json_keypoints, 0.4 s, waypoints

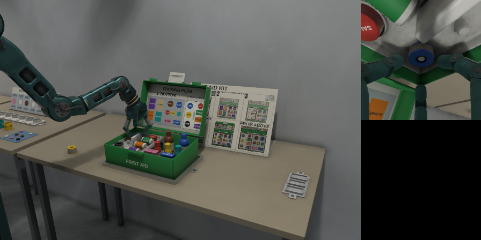R 435 385 898, -11 37 -92, -97 16 19, 54, tips 0 -37 152, 31 18 152, -29 17 153. Base. Camera 680 -907 1391, -3 94 -33, 100 3 -3
{"arm": {"points": [448.7, 340.2, 1008.2, 470.8, 378.8, 890.7, 398.9, 390.8, 904.5], "thumb": [0.0, -36.7, 152.4], "index": [30.9, 17.8, 152.3], "middle": [-29.3, 16.9, 152.7]}, "base": [0.0, 0.0, 0.000]}

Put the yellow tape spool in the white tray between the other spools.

{"arm": {"points": [422.2, 343.8, 1056.2, 452.5, 379.1, 937.0, 365.0, 386.9, 950.1], "thumb": [0.0, -43.0, 152.1], "index": [37.3, 21.3, 152.3], "middle": [-37.1, 21.4, 152.7]}}
